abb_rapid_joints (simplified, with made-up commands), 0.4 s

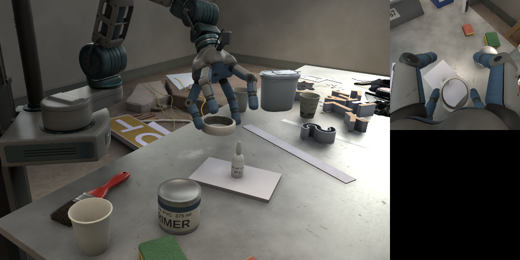R joints -49 90 15 100 28 28 152, 455 -308 181, 11 -65 -75, -79 40 -46, 114, tips 0 -66 158, 66 0 157, 0 67 157, -67 0 157. Torso joints 466. Camera 248 -1027 450, 18 91 -39, 98 -18 2
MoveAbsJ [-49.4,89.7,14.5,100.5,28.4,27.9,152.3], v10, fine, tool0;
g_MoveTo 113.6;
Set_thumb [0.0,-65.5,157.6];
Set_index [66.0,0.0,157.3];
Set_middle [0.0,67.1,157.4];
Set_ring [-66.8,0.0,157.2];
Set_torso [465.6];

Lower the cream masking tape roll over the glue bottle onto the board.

MoveAbsJ [-44.6,84.4,22.1,91.2,27.1,29.7,151.4], v150, fine, tool0;
g_MoveTo 98.2;
Set_thumb [0.0,-65.6,157.6];
Set_index [65.4,0.0,158.0];
Set_middle [0.0,59.2,158.2];
Set_ring [-59.8,0.0,157.2];
